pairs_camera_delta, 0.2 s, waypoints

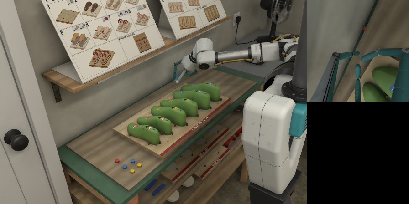R 115 -128 1573, -40 40 82, 53 84 -15, 9, tips 0 0 199, 14 8 146, -14 8 146. Base. Camera 785, -5 -85 -53

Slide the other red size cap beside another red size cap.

position x=+31 y=-28 z=+76 rotation rx=+0.7 ry=+0.8 rz=+0.6 grip=+1 thumb thumb_x=+0 thumb_y=+0 thumb_z=+0 index index_x=+0 index_y=+0 index_z=+0 middle middle_x=+0 middle_y=+0 middle_z=+0 | base forward=+0 left=+0 turn_left=+0.0
